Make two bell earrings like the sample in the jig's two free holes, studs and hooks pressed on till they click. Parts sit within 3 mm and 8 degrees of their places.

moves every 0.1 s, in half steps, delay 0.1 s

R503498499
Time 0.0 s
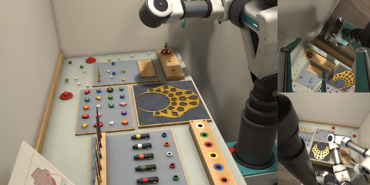C532 R563617589500600500516500401175t500404700i583548700m417548700e513586528

B500501504
B500503513
B500506526
B500509539
B499512551
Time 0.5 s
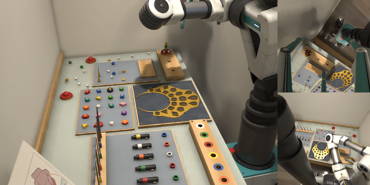C532 R559617583500600499523499403175t500404700i583548700m417548700e514586518

B499515561
B499516569
B499517574
B499518578
B499518579
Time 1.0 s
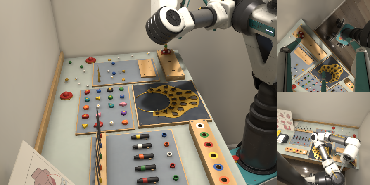C532 R550617555500600500546500411175t500404700i583548700m417548700e521586482

B499518577
B499517572
B499515566
B499513557
B499511547
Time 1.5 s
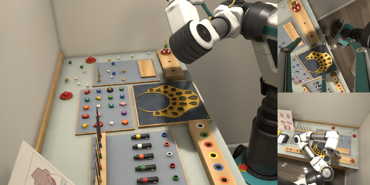C532 R547617525500600500568500427175t500404700i583548700m417548700e537586449

B500508535
B500505522
B500502509
B501500506
B502498513
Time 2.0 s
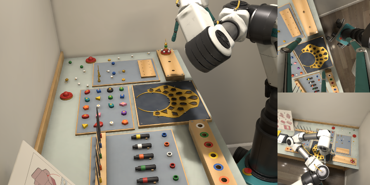C532 R547617518500600500573500432175t500404700i583548700m417548700e543586440

R503498499 B504498524
B506498534
B508497543
B509496552
B510496559
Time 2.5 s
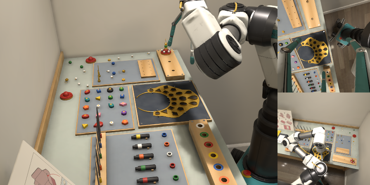C532 R543617505500600500581500441175t500404700i583548700m417548700e550586426

B512496566
B513495572
B514494577
B514494580
B514495582
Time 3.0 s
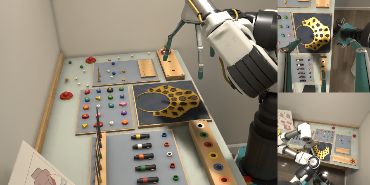C532 R540617476500600500594500465175t500404700i583548700m417548700e568586403

B515495584
B515495584
B515494583
B514494580
B514495577
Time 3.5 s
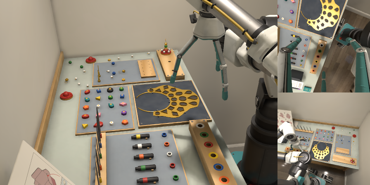C532 R547617442500600500600500497175t500404700i583548700m417548700e595586383

B513495572
B512496567
B510496560
B509497552
B507497544
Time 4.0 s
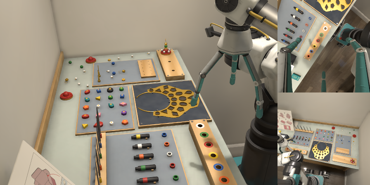C532 R559617421500600500598500519175t500404700i583548700m417548700e619586373

B506497535
B504497526
B503498516
hold
hold
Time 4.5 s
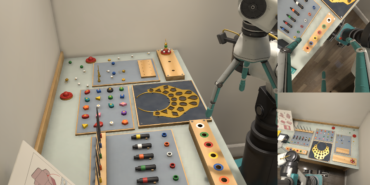C532 R563617415500600500597500526175t500404700i583548700m417548700e628586371

hold
hold
hold
hold
R500492504
R500482504e506486511
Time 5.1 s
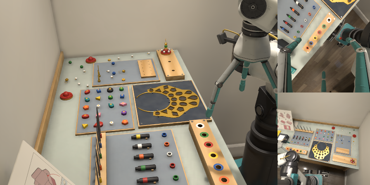C532 R563617415500600500597500526175t500404700i583548700m417548700e628586371

R500468504498500499500e512472522
R502456505e521460534
R500442511496500500500e516446535
R498428514494500500500e505428530
R497424518492500499500e496418526
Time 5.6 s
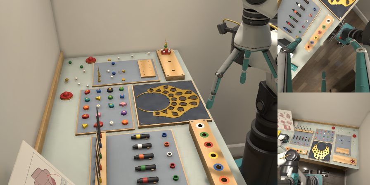C532 R563608416501600498597500526175t500404700i583548700m417548700e630576377

R496424520493500497500e492416525
R496426520493500497500e493418523
R497432518493500497500e494426521
R499430519492500499500e492424520
R499430519492500499500e492424520
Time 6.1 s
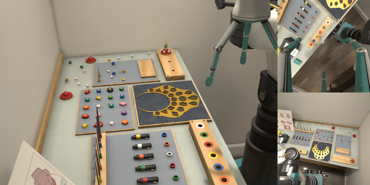C532 R562593419502600493597499526175t500404700i583548700m417548700e629558382

R498428516494500500500e494424521
R498434514494500500500e492428519
R499434513494500498500e494430515
R499438513e494434515
R499440513496500498500e495438513
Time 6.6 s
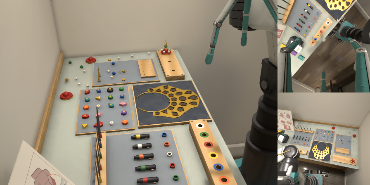C532 R561578422504599488597499526175t500404700i583548700m417548700e628542386

R500446511e495446511
R500440511496500500500e495440511
R500438511496500500500e496438509
R500432511496500500500e494432510
R500434511496500498500e495434507
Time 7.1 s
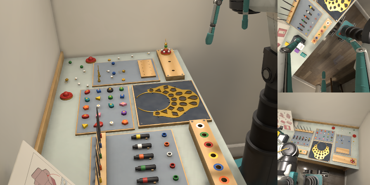C532 R561566423504599486597500526175t500404700i583548700m417548700e628529389

R501436509e495436507
R501438509498500499500e495438507
R500440506e496440505
R500444506498500499500e498442504
R500452504e499448502
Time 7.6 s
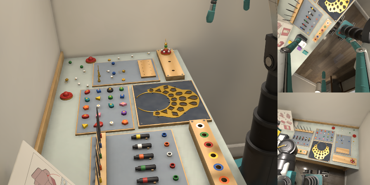C532 R560554424505599485597499526175t500404700i583548700m417548700e627516390

R502462505e499460502
R502476505e498476499
Re500488500
hold
hold
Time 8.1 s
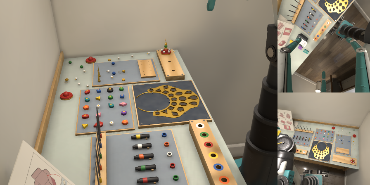C532 R560551424505599484597499526175t500404700i583548700m417548700e628511391

hold
R497482507505500504500t500503500i498499500m502499500
R491466511511502509500t500508500i493496500m507496500
R481444516521502517500t500512500i490494500m510494500e490520487
R474428522530504523500t500511500i490495500m510495500e476532475
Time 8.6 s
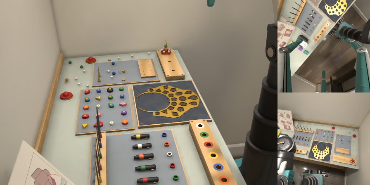C532 R558545426499600491597503525157t500415700i574542700m426542700e628511391

R469416524535504525500t500511500i491495500m509495500e461538463
R468412526539506527500t500511500i491495500m509495500e446542457
R470416525535506525500t500511500i491494500m509494500e442538457
R473426524531504524500t500511500i491494500m509494500e453530468
R479442520525502519500t500511500i491494500m509494500
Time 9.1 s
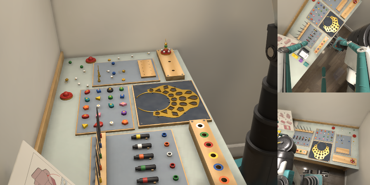C532 R551530431483597514596513524125t500432700i560534700m440534700e619518384

R485458515518502514500t500511500i490495500m510495500
R493474512t500511500i490495500m510495500
Rt500511500i490495500m510495500
Rt500511500i490494500m510494500
Rt500512500i490494500m510494500
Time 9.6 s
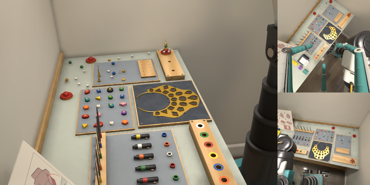C532 R548525434477595522595517524088t500451700i544526700m456526700e617519382

Rt500512500i490494500m510494500
Rt500512500i490494500m510494500
Rt500512500i489494500m511494500
Rt500513500i489494500m511494500
R504496506t500511500i489494500m511494500
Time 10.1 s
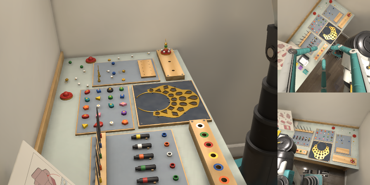C532 R548525434477595522595517524048t500472700i527516700m473516700e617519382

Rt500506500i495497500m505497500
Ri495497500m505497500
Rt500506498i493496498m507496498
Rt500501500i498498500m502498500
Rt500499500
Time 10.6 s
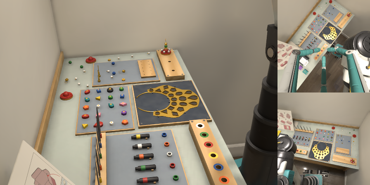C532 R548525434477595522595517524026t500481699i517510699m483510699e617519382

hold
R502498505
hold
R500496506501502503500
R497496507500502504500e485512489
R493494508501504507500e476518484
R490494509503504510500e467524480
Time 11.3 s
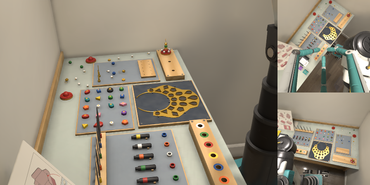C532 R548524434476594523595519523030t500479699i519510700m481510700e616520381

R487492510504504512500e465528479
R486492514503506514500e454532475
R485490515504506517500e446536474
R484488519505508519500e440540471
R482484518508508523500e433544473
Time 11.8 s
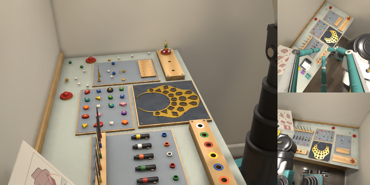C532 R544523436468591526594527521030t500479699i519510700m481510700e607526377

R483480521508508527500e423550473
R485478522512508529500e414558473
R484474524515508532500e406560477
R486472524518508535500e404564482
R490468524522510537500e398570486
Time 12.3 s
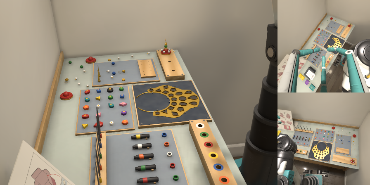C532 R539519441453581535588544518030t500479699i519510700m481510700e590536372

R495464522526510541500e386572494
R501460520530510543500e377574499
R506456517536510545500e373574509
R512454513539510546500e368572517
R518452509543510548500e364570526
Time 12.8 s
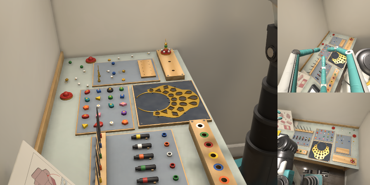C532 R537509445435555552573564524030t500479699i519510700m481510700e567550372

R527454502549512548500e357566539
R534454497553514550500e355562549
R542456487559516550500e352556561
R548460478562518549500e353546569
R554466468566520549500e351536579
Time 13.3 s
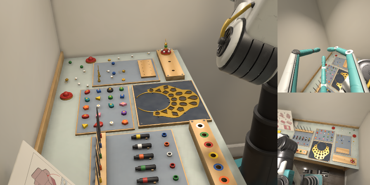C532 R542497446429508570551573544030t500479699i519510700m481510700e539562381

R558474459570522550500e353524589
R562484448573526549500e357512597
R565496440575528548500e363500602
R564510433577532549500e367484610
R562526428577536549500e373470615
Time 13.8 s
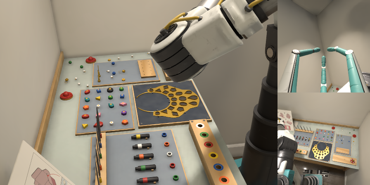C532 R555489435449449569538559572030t500479699i519510700m481510700e511565399

R557540424577540549500e381454616
R551554423577544549500e392438616
R542568424575546550500e403428616
R532580427572548551500e415416612
R520592430569550552500e428404609
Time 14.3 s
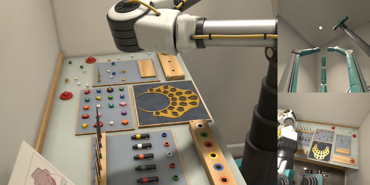C532 R569498415496405532547526584030t500479699i519510700m481510700e490553422

R508600438569552552500
R494608446567552553500
R483614456564552554500
R471618466561550557500e478374580
R459624479560548559500
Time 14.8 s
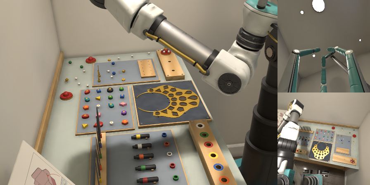C532 R571518401532407485568512573030t500479699i519510700m481510700e480531441

R444630494560544559500
R433634511563540558500
R425632530563534556500
R422624544563528552500
R421610556562522545500
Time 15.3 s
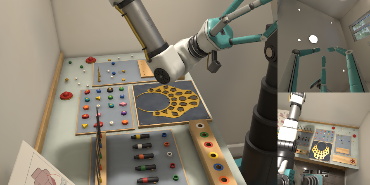C532 R558550399554448434582515556030t500479699i519510700m481510700e483506450

R423594566560516539500
R428578570555514533500
R432564572553512530500e535436478
R436550571547512528500e534446471
R442538569541510526500
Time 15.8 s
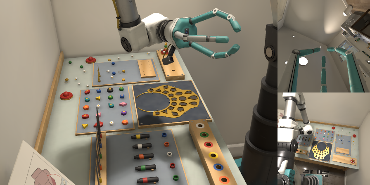C532 R544569410555488417584514553030t500479699i519510700m481510700e490491447

R448526565538508522500
R453518561533508520500
R458512554530508517500
R466508547526506515500e522478477
R471504540521506513500e518484477
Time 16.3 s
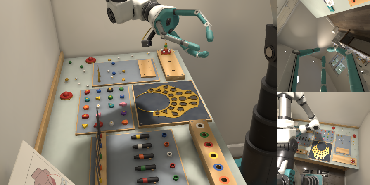C532 R533576422549517414585514551030t500479699i519510700m481510700e495483443

R476500531517504511500
R484498524512502507500
R491498516509502506500
R496498509
hold
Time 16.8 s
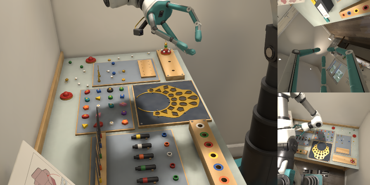C532 R528577427545530416585514551030t500479699i519510700m481510700e498480440

hold
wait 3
R504498500
R505498498
hold
R503498499
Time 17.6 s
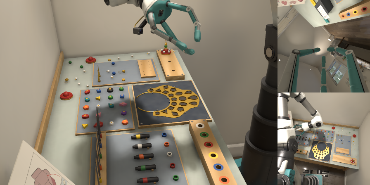C532 R528577427545530416585514550030t500479699i519510700m481510700e498480440

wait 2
R502500501
R500504500501500503500
R494514500504504506500
R483526500510506513500
R470542501514512519500
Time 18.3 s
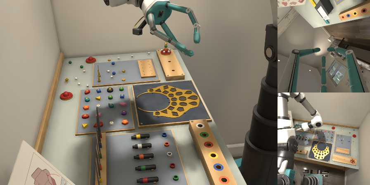C532 R527580427543533416586515549030t500479699i519510700m481510700e498480440

R455556503519514527500
R442570511526520532500
R425582519534522540500e501502492
R410590530540526544500e503500493
R392594547548530548500e504498491
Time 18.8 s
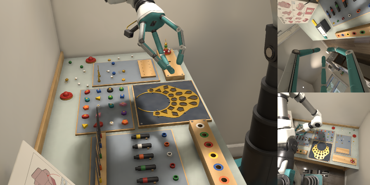C532 R513596429522555420587527542030t500479699i519510700m481510700e498481438

R378594567553534550500e503502486
R365588592561538551500e505502483
R358580619568544551500e505502483
R356564651575548550500e506502481
R362544679581552546500e506504479
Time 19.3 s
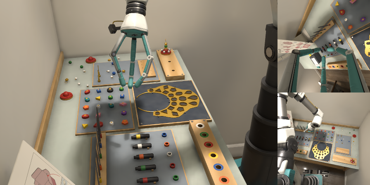C532 R482616450479584450585541534030t500479699i519510700m481510700e499481436

R375518706585558541500e507502477
R394492722587564536500e509502478
R422468727583572530500e507504477
R453452716574578524500e507506477
R481442693563582521500e505508478
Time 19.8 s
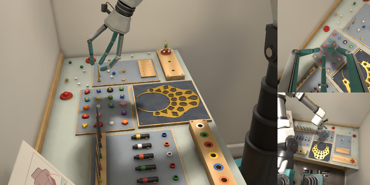C532 R458615503451584524587546518030t500479699i519510700m481510700e500482432

R504438666550584520500e504510480
R525440640539586520500e504510480
R541444616530588521500e502512479
R556452594522588520500e501514481
R567460575513588521500
